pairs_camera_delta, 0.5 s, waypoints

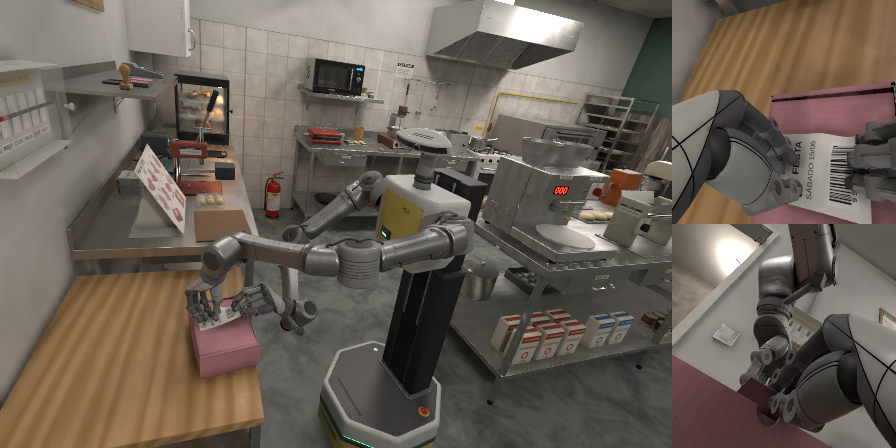R -293 250 1049, -91 22 -35, -5 -90 -44, 0, tips 17 44 133, 26 55 136, 7 57 135, -11 53 130. L -357 260 1010, 9 95 30, 88 6 -47, 14, tips 16 -35 134, 25 -65 135, 7 -66 136, -11 -66 132. Base. Camera 785, 13 -91 -40

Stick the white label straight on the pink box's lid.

R: position x=+0 y=-1 z=+1 rotation rx=+0.0 ry=+0.0 rz=+0.1 thumb thumb_x=-4 thumb_y=+13 thumb_z=-5 index index_x=-3 index_y=-7 index_z=-3 middle middle_x=-1 middle_y=-5 middle_z=-2 ring ring_x=+0 ring_y=+0 ring_z=+0 | L: position x=-2 y=+16 z=+8 rotation rx=-0.1 ry=+0.0 rz=+0.0 grip=+1 thumb thumb_x=+0 thumb_y=+0 thumb_z=+0 index index_x=-1 index_y=+0 index_z=+0 middle middle_x=+0 middle_y=+0 middle_z=+0 | base forward=+0 left=+0 turn_left=+0.0
